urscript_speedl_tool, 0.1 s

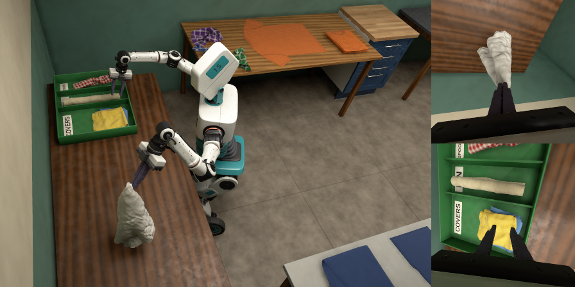R -437 1436 1625, -22 97 -12, 91 25 33, 40. L -179 1156 774, -41 81 -42, 60 -10 -80, 2. Base. Camera 1606, 9 74 66, 99 -12 0

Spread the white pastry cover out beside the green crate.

speedl(in_tool([0.000, 0.000, 0.000, 0.00, 0.00, 0.00]), a=5) # right
rq_move(176) # right
speedl(in_tool([0.000, 0.000, 0.000, 0.00, 0.00, 0.00]), a=5) # left
rq_move(253) # left
set_base([0.000, 0.000, 0.00])
